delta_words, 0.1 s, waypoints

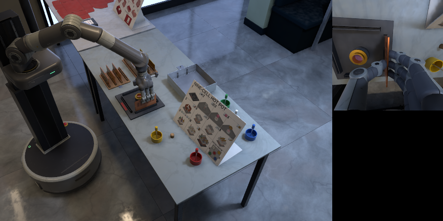R -131 1288 1330, 6 99 -10, 48 -12 -87, 0, tips 0 -13 175, 30 9 178, 0 9 178, -30 10 177. Base. Camera 2199, 0 73 69, 100 0 0

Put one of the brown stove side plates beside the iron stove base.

R down 16 tipaway 0t500513494i500493497m500493497r500495497 B500500500
